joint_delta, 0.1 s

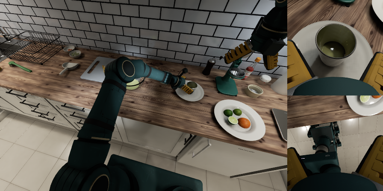R joints -18 13 -12 86 -17 84 9, 509 -231 406, 0 0 -100, 0 -100 0, 87. L joints 0 70 17 74 60 22 58, 710 -122 73, 36 -80 -48, -91 -41 0, 87. Torso joints 181. Camera 84 20 663, 61 16 -78, 26 -97 0

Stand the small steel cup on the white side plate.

L507432495558497510519500
